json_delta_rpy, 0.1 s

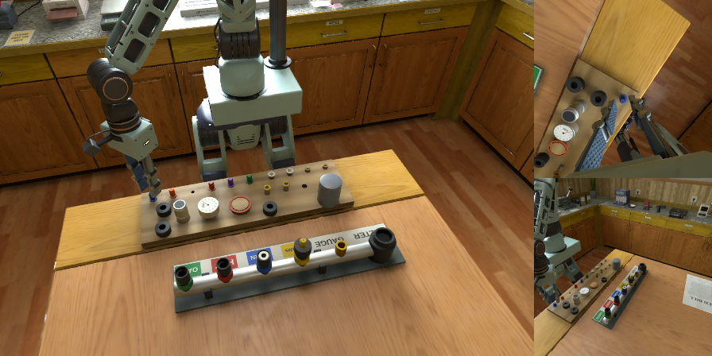R 324 -290 70, 0 0 -100, -70 -71 0, 29. Base. Camera 976 -139 694, -69 15 -71, 23 97 -2

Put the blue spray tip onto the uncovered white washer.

{"arm": {"position": {"x": 0.1, "y": 0.4, "z": -4.9}}}
